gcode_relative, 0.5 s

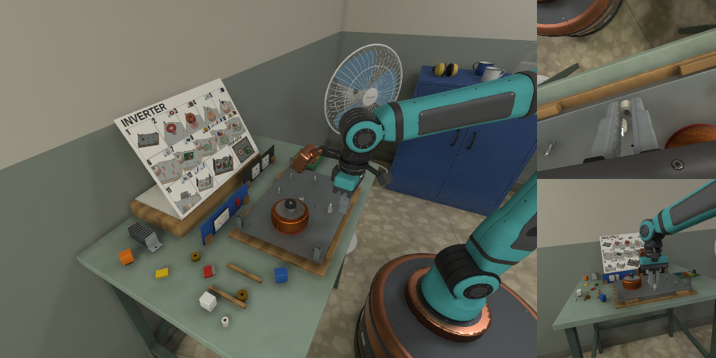R 356 305 903, -1 1 -100, -26 96 1, 12. Base. Camera 77 818 1385, 62 -53 -58, -66 -75 -1

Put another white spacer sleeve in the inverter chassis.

G91 G1 X60.0 Y-76.7 Z0.3 A0.2 B0.1 C1.2 S8.9
